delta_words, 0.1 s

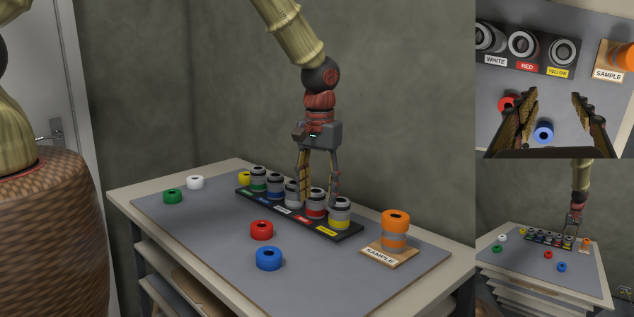R 177 374 845, 1 100 1, 77 -1 -64, 60. Base. Camera 1360, -1 31 95, 100 3 0

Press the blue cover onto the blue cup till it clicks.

R left 41 down 16 near 29 tipaway 0 open 12 B500500500
